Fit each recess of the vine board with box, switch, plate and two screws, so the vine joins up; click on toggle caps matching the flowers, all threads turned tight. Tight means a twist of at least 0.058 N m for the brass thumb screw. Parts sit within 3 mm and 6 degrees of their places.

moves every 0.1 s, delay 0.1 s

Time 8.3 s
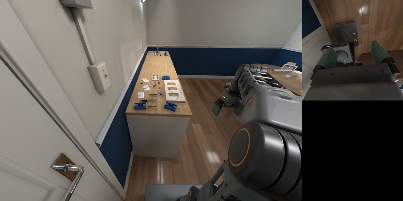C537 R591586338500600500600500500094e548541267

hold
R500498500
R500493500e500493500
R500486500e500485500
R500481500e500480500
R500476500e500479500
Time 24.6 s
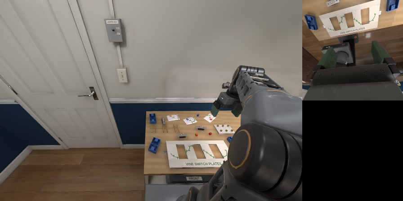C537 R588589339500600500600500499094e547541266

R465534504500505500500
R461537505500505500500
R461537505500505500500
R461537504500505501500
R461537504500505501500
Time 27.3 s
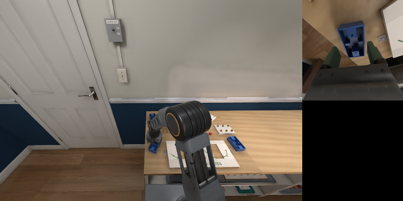C537 R506669348500600500592500461073e526554300

R506519501500501500500
R504520500
R501515499
R500508500
hold
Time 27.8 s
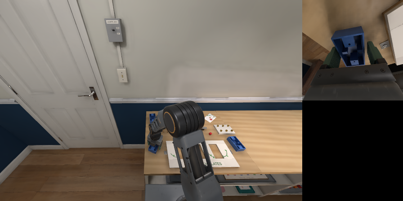C537 R507678349500600500592500460073e525558305

hold
hold
R500500500500500500460
R500500500500500500460
R500500500500500500460
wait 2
R500500500500500500460
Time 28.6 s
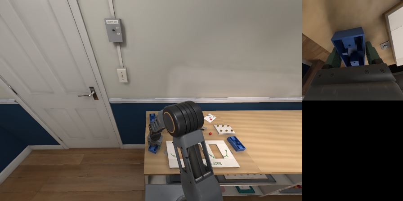C537 R507678349500600500592500460061e525558305

R500500500500500500460
R500500500500500500490
R500500500500500500490
R500500500500500500490
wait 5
R501490499
R504481499500499500500
R516478496500495500500
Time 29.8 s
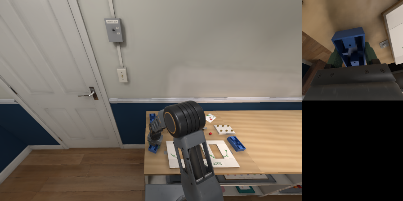C537 R508675348500600500592500460057e525558304

R529482494500492500500
R541490491500489500500
R548497489500487500500
R552500488500486500500
R552500487500486499500
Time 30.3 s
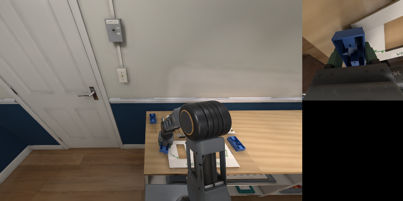C537 R528669344499600500598501478057e535551297

R550500487500486499500
R547500489500487499500
R536501492500490499500
R524500495500493499500
R512500497
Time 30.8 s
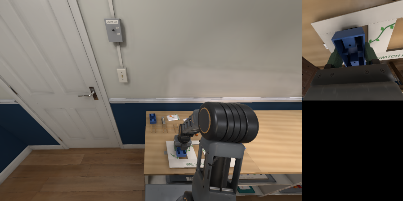C537 R551669338500600500600500501057e546549293

hold
hold
hold
hold
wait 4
R502505499499500501500
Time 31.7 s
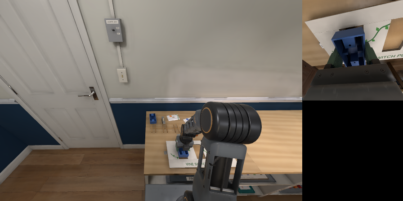C537 R553669338500600500600500503057e547549293

R504509498499501501500
R503510499
R501509499
R500509499
R500508500
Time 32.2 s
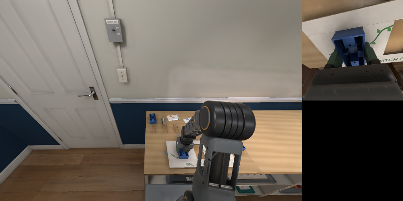C537 R554674337499600499600501502057e549551296

R500504500
hold
R500502500
hold
R500503500500500500516
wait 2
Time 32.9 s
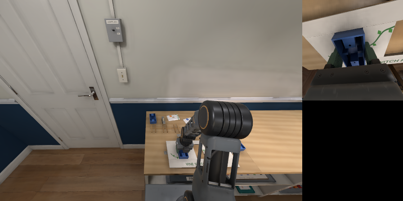C537 R554675338500600500600500502057e549551298

R500502500
hold
hold
R500498500
R500490500
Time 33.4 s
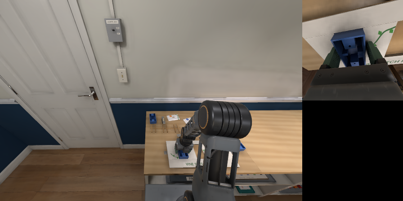C537 R554676338500600500600500502073e549552298

R499481501
R494476508
R488477518
R480486531499499500500
R474495541500498501500
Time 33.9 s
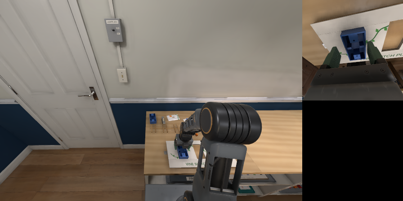C537 R551666341500600500600500502073e547548292

R471500546
R470501546500499500500
R469501547500499500500
R469502547
R470502546501499501500
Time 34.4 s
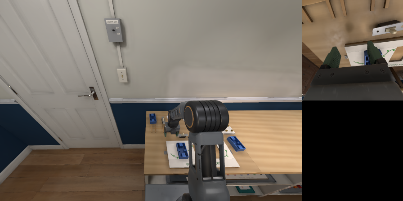C537 R536665366500600499600500504073e540557306

R470501546501498501500
R470501547501498500500
R470502547
R470502547500499500500
R471502545500498501500
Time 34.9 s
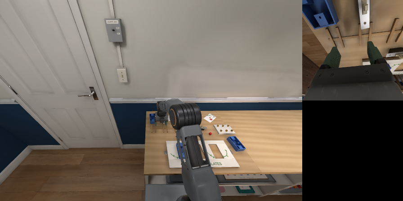C537 R518665391500600500600500506073e532572321

R474502540
R478501536501499500500
R482504529
R489510519
R495511510
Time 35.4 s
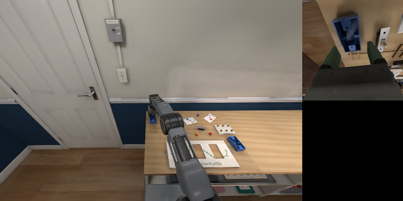C537 R505666412500600499600500509073e525599332

R498506504
hold
hold
hold
hold
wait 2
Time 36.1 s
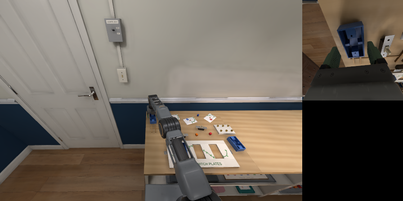C537 R503669414499600500600501509073e524607334

R502510501
R503520502501500500500
R502521502
R501514500
R501508500
